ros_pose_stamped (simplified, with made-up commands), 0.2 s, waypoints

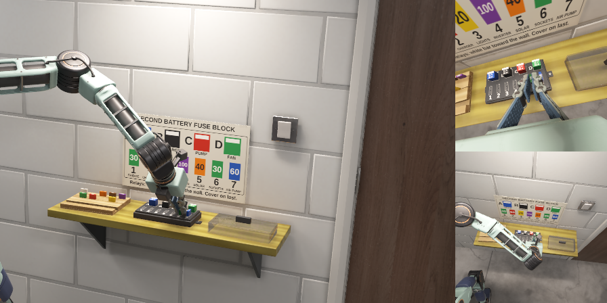R 265 -603 789, 68 -15 -71, -22 -98 0, 6. Base. Camera -1355 -839 1355, 97 6 -23, 8 -100 6
pose: {position: {x: 0.2651, y: -0.6032, z: 0.7886}, orientation: {x: 0.920, y: -0.102, z: 0.377, w: 0.040}}
gripper: {position: 0.0060}
base: {forward: 0.0000, left: 0.0000, turn_left: 0.000}

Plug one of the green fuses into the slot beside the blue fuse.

pose: {position: {x: 0.2649, y: -0.6023, z: 0.7886}, orientation: {x: 0.920, y: -0.102, z: 0.377, w: 0.040}}
gripper: {position: 0.0204}
base: {forward: 0.0000, left: 0.0001, turn_left: 0.000}
